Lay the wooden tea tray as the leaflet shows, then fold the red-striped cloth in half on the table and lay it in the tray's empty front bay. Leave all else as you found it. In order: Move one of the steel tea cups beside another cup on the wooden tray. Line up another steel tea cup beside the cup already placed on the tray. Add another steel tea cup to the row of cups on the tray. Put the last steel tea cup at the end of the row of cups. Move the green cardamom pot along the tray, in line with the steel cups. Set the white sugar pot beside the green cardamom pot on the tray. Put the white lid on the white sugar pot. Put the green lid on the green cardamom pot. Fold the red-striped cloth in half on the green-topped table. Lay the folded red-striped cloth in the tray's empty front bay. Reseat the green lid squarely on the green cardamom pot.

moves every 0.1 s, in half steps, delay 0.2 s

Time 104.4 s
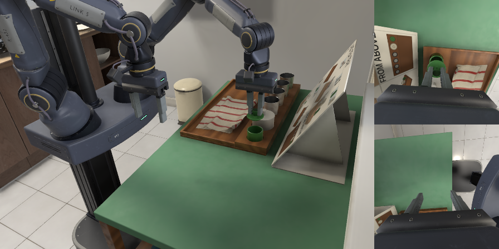C531 R465592420500600500413500550070e396496425 L540612448500600500414500550018e504524511

hold
L500514500
L500530500502500499500
L498536501
L498532501
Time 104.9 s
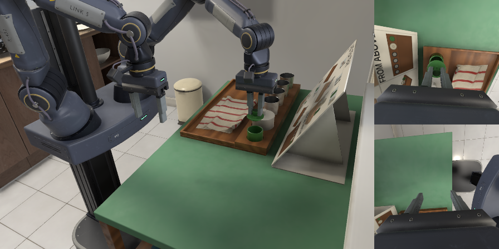C531 R465592420500600500413500550070e396496425 L541614448500600500414500550018e505525510

L498526501
L498522501
L499518503
L499516503
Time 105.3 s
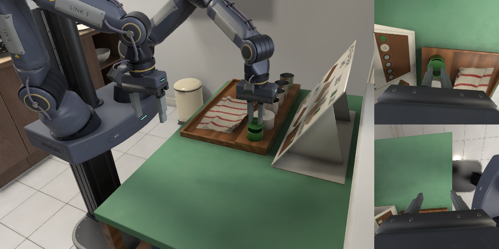C531 R465592420500600500413500550070e396496425 L541621448500600501414500550018e506528509

hold
L498502501
hold
hold
